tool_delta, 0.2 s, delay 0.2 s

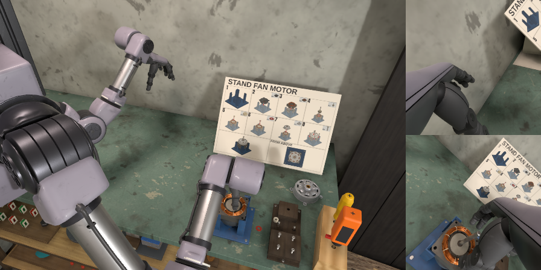R 109 682 540, 0 100 -3, 15 2 99, 61, tips 15 9 125, 24 85 125, 5 86 125, -11 40 66, -27 38 59. L -155 574 1002, 0 100 0, -66 0 -75, 96, tips 15 12 123, 26 -105 124, 5 -106 125, -16 -106 122, -40 -102 103. Base. Camera 810, 1 64 77, 100 -2 0

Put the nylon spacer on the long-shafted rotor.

R485497490500500500499t500500500i500500500m500498500r500500499l500500500 L500500500 B500500500
